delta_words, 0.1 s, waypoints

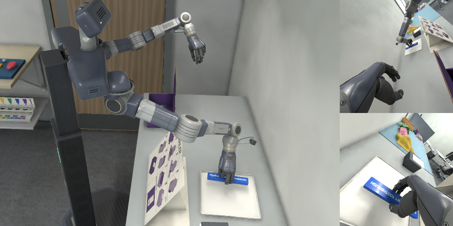R 317 1132 1023, -1 100 3, -13 3 -99, 28, tips 15 23 124, 24 66 126, 6 66 125, -9 41 58, -21 41 52. L 182 835 1627, 17 98 -11, -44 17 88, 29, tips 15 -25 124, 24 -69 125, 7 -69 125, -10 -40 66, -22 -40 59. Base. Camera 2001, 2 60 80, 100 -4 0

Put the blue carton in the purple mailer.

R right 8 up 30 away 26 tipaway 5 ccw 6 tipleft 3 close 15t501509498i499495499m500495498r499501498l500500499 L right 0 close 1t500500500i500500500m500500500r500500500l500500500 B500500500
